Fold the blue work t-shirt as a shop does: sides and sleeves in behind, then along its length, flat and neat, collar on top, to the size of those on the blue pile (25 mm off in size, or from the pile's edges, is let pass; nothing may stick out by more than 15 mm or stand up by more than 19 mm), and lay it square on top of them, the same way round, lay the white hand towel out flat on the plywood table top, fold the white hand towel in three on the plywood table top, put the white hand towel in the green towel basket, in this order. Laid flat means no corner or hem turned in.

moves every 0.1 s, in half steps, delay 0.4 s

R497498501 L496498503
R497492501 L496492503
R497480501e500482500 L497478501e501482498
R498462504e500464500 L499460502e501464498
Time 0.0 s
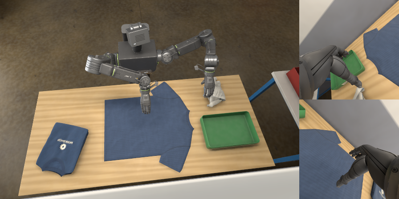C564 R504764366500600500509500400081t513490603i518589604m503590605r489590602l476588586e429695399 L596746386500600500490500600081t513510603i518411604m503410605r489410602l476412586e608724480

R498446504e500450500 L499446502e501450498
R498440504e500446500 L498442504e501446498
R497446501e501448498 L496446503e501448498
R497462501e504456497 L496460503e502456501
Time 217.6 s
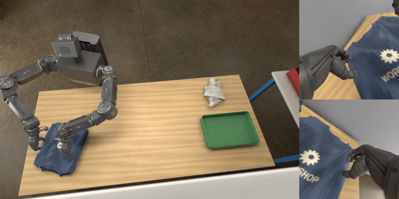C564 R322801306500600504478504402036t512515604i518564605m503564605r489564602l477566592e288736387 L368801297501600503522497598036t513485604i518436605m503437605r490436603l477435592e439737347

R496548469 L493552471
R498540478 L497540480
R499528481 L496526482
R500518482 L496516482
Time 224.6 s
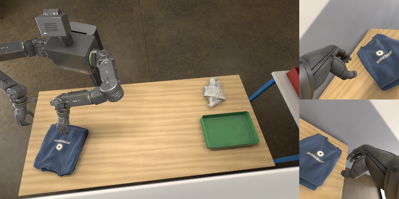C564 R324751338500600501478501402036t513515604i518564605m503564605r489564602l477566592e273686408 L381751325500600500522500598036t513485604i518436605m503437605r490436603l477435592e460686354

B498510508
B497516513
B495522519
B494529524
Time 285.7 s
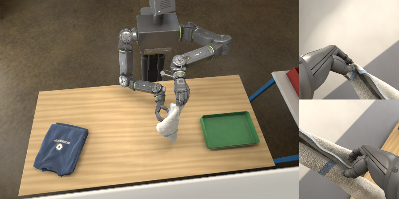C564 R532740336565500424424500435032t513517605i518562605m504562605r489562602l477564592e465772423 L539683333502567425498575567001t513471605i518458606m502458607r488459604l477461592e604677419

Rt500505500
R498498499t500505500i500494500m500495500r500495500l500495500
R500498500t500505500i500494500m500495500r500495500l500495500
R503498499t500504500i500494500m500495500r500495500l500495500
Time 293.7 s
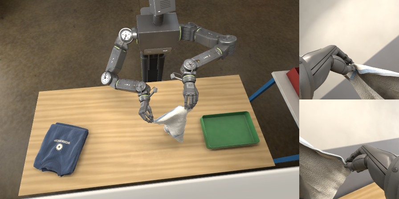C564 R508727328552544427447449432000t513537605i518545606m503546607r489538602l476540592e437750412 L551689331497568427503573568001t513471605i518458606m502458607r488459604l477461592e615682423

R488448496498496533500 L519508499
R490448497498498533500 L518508500500502500500
R495446497498498533500e497446480 L518508500500504500500
R497444496500498534500e500442479 L520506501
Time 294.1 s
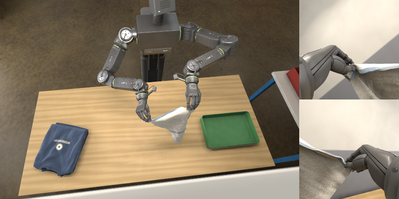C564 R505719327544554428459440431000t513538605i518545606m503546607r489538602l476540592e434741408 L554691330496568427504573568001t513471605i518458606m502458607r488459604l477461592e618683424

R500442496500498534500e504442480 L520506501500504500500
R504442497500496534500e511442479 L518506500
R506442497498496533500 L518508500
R508442498498496533500 L518508500500502500500
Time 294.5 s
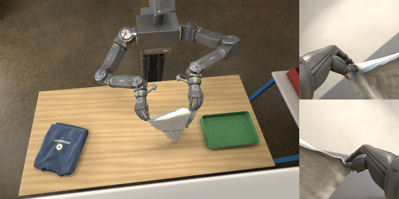C564 R503710326532562428474433431000t513538605i518545606m503546607r489538602l476540592e434732405 L557693330494569427505573568001t513471605i518458606m502458607r488459604l477461592e620685425

R513440498498498533500 L518508500502504501500
R517440498498498533500 L518508500e510502507
R521440500498498533500 L521508500500504500500
R522444501499496531500 L518506500
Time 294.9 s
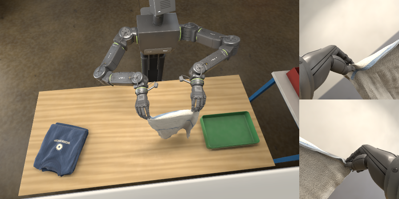C564 R504701324521567428490429431000t513538604i518545606m503546607r489538602l476540592e435723402 L560694329493569428506573568001t513471605i518458606m502458607r488459604l477461592e622686426

R515460501499498522500 L512504502
hold
R501492503500500504500
hold
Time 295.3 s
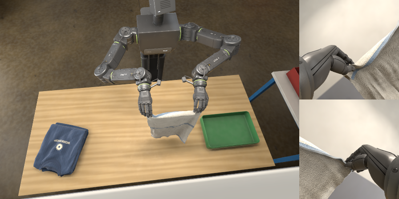C564 R507691324509569428504428431000t513538604i518545606m504546607r489538602l476540592e440714399 L563696329492569428508572569001t513471605i518458606m502458607r488459604l477461592e624687428

hold
hold
hold
hold
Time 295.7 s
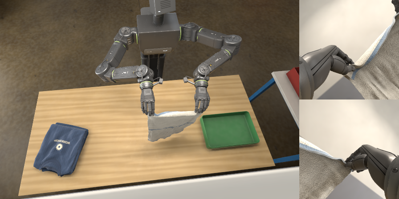C564 R508690324507569428507428431000t513538604i518545606m504546607r489538602l476540592e441712398 L564696329492569428508572569001t513471605i518458606m502458607r488459604l477461592e625687428

hold
hold
hold
hold
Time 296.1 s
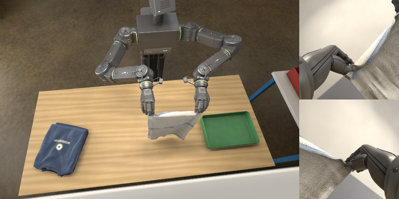C564 R508690324507569428507428431000t513538604i518545606m504546607r489538602l476540592e441712398 L564696329492569428508572569001t513471605i518458606m502458607r488459604l477461592e625687428

hold
hold
hold
hold
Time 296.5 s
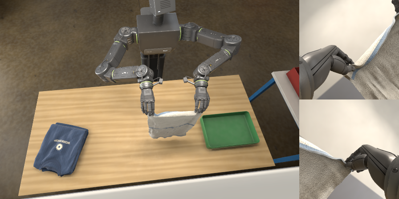C564 R508690324507569428506428431000t513538604i518545606m504546607r489538602l476540592e441712398 L564696329492569428508572569001t513471605i518458606m502458607r488459604l477461592e625687428

hold
hold
hold
hold
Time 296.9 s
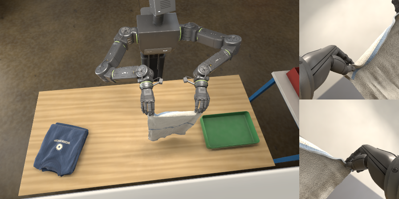C564 R508690324507569428506428431000t513538604i518545606m504546607r489538602l476540592e441712398 L564696329492569428508572569001t513471605i518458606m502458607r488459604l477461592e625687428

hold
hold
hold
hold
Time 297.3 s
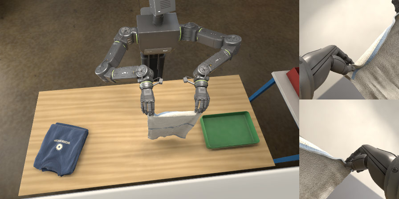C564 R508690324507569428506428431000t513538604i518545606m504546607r489538602l476540592e441712398 L564696329492569428508572569001t513471605i518458606m502458607r488459604l477461592e625687428

hold
hold
hold
hold
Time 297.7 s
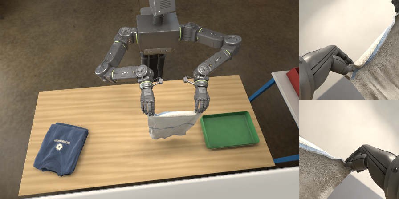C564 R508690324507569428506428431000t513538604i518545606m504546607r489538602l476540592e441712398 L564696329492569428508572569001t513471605i518458606m502458607r488459604l477461592e625687428

hold
hold
hold
hold
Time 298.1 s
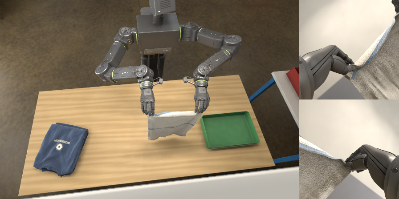C564 R508690324507569428506428431000t513538604i518545606m504546607r489538602l476540592e441712398 L564696329492569428508572569001t513471605i518458606m502458607r488459604l477461592e625687428

hold
hold
hold
hold
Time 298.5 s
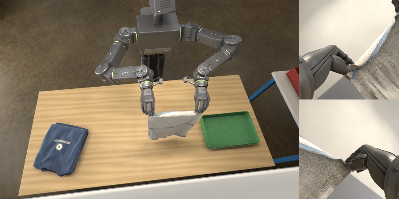C564 R508690324507569428506428431000t513538604i518545606m504546607r489538602l476540592e441712398 L564696329492569428508572569001t513471605i518458606m502458607r488459604l477461592e625687428

hold
hold
hold
hold
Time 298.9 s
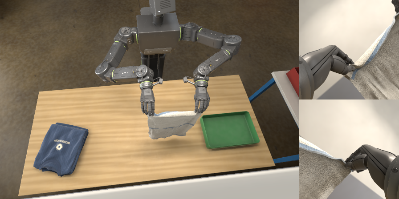C564 R508690324507569428506428431000t513538604i518545606m504546607r489538602l476540592e441712398 L564696329492569428508572569001t513471605i518458606m502458607r488459604l477461592e625687428

hold
hold
hold
hold
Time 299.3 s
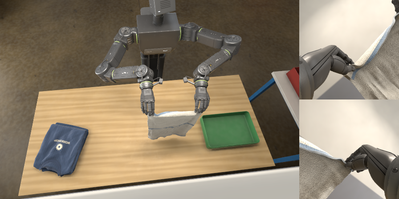C564 R508690324507569428506428431000t513538604i518545606m504546607r489538602l476540592e441712398 L564696329492569428508572569001t513471605i518458606m502458607r488459604l477461592e625687428

hold
hold
hold
hold
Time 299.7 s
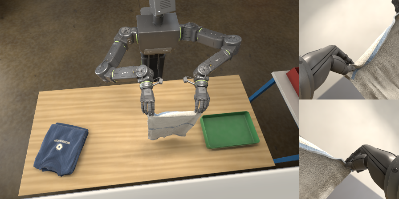C564 R508690324507569428506428431000t513538604i518545606m504546607r489538602l476540592e441712398 L564696329492569428508572569001t513471605i518458606m502458607r488459604l477461592e625687428

hold
hold
hold
hold
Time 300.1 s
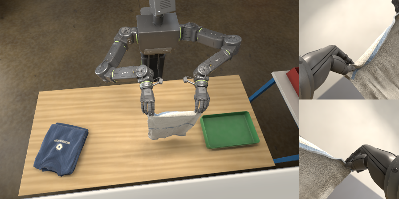C564 R508690324507569428506428431000t513538604i518545606m504546607r489538602l476540592e441712398 L564696329492569428508572569001t513471605i518458606m502458607r488459604l477461592e625687428

R499498502 L499498502
R499500497 L500500496
R499500488 L501504489
R501504473497500501500 L502510474500498500500
R504506459 L504516459498498499500
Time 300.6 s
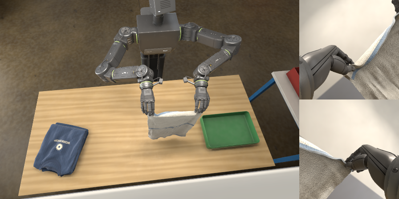C564 R508690324507569428506428431000t513538604i518545606m504546607r489538602l476540592e441712398 L564696329492569428508572569001t513471605i518458606m502458607r488459604l477461592e625687428

R505510444496500500500 L503522443496496500500
R506512433496500500500e531500489 L504528432496496500500e462522460
R506514424494500499500e538498488 L504532425495494502500e455526456
R506514420494500499500e545496488 L505534421494494499500e450532453
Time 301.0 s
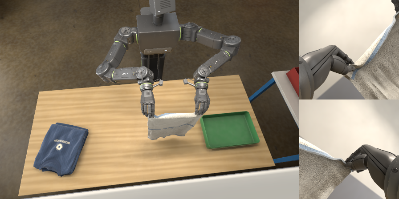C564 R508690320507569428507428431000t513538604i518545606m504546607r489538602l476540592e443712398 L564697325492569428507572569001t513471605i518458606m502458607r488459604l477461592e623689426

R506512420494500499500e550496488 L505532421493494501500e446534453
R506512424493500501500 L505530423494494499500
R506512433 L505528430494496499500
R505510444496500500500 L504524441496496500500
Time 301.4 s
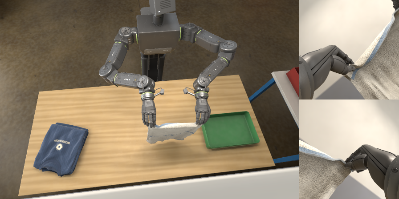C564 R510693307507567426506426433000t513538604i518545606m504546607r489538602l476540592e449712396 L565703312494567426505574567001t513471605i518458606m502458607r488459604l477461592e617693420

R502506458496500500500 L502516458
R501502473 L501508473496498500500
R500498487 L502504488
hold
